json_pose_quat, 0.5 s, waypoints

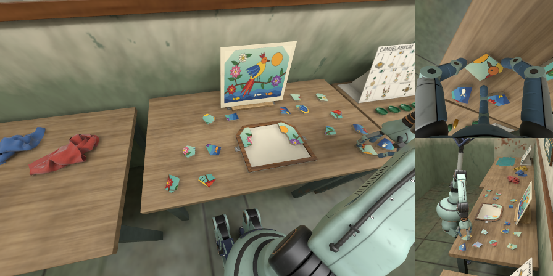R 247 -559 34, 0 0 -100, 99 15 0, 71, tips 0 -43 147, 38 22 146, -37 21 147. Base. Head -10 55. Camera 50 197 561, 57 -10 -82, -17 -98 0
{"arm": {"position": [0.247, -0.559, 0.034], "rotation": [0.002, -0.653, -0.757, 0.000], "gripper": 0.071, "thumb": [0.000, -0.043, 0.147], "index": [0.038, 0.022, 0.146], "middle": [-0.037, 0.021, 0.147]}, "base": [0.000, 0.000, 0.000], "head": [-0.176, 0.958]}

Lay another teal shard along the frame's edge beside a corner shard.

{"arm": {"position": [0.248, -0.558, 0.012], "gripper": 0.047, "thumb": [0.000, -0.034, 0.146], "index": [0.027, 0.016, 0.145], "middle": [-0.027, 0.015, 0.145]}, "head": [-0.174, 0.959]}
